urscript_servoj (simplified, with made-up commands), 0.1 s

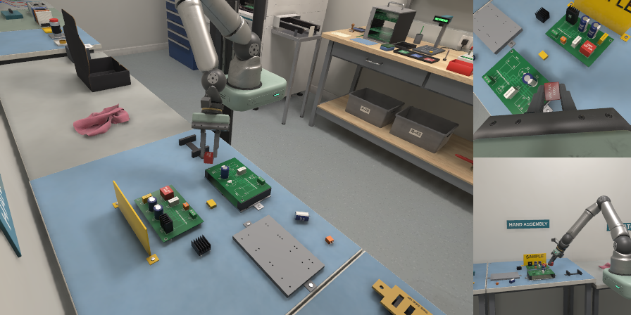R joints 98 44 53 124 62 -22 91, 376 -419 946, 44 -37 -82, -68 -74 -3, 27. Torso joints 580. Base. Camera 989 -850 1485, -60 54 -59, 62 78 7
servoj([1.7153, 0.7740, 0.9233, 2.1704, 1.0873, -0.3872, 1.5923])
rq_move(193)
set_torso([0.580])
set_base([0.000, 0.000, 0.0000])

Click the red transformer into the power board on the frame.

servoj([1.5765, 0.6778, 0.7545, 2.1658, 1.1631, -0.1280, 1.3120])
rq_move(255)
